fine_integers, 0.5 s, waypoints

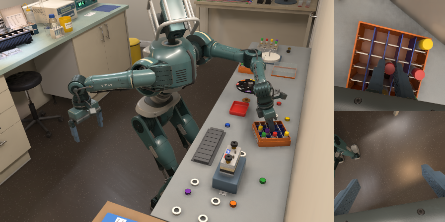R 57 -590 192, 0 0 -100, 0 -100 0, 110. L 576 19 61, 25 20 -95, 62 -79 0, 17. Base. Camera 935 -1140 915, -54 64 -55, 78 62 -5
5713,-58955,19181,31411,1,7,11000,57596,1883,6110,-28354,-9795,-4637,1701,0,0,0

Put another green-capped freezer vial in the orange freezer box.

5728,-58951,19183,31411,1,2,11000,57612,1991,6139,-28341,-9792,-4628,3201,-8,10,0
